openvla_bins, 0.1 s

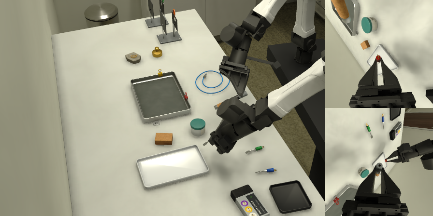R 268 -49 1496, -28 96 -9, -20 -15 -97, 14. L 171 92 1441, -56 39 73, 67 73 12, 10. Camera 1112, -6 -76 -65

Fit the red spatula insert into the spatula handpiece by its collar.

130 132 119 117 135 124 15 125 125 126 141 126 132 1
